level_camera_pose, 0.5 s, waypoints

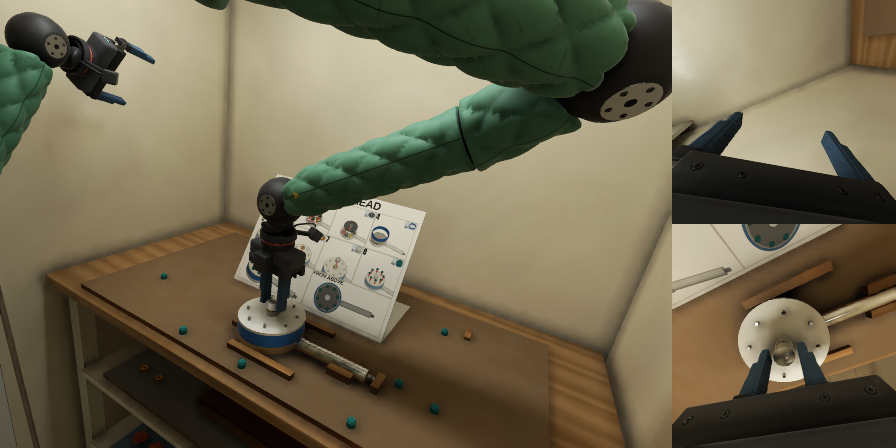R -77 394 648, 0 100 0, 77 0 -64, 36. L -465 13 898, 28 22 93, -58 82 -2, 110. Base. Camera 486, 4 32 95, 99 -12 0
R481598412500600500577500436036 L384503474528522593442582498110 B500500500

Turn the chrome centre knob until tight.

R481598412500600500592500539036
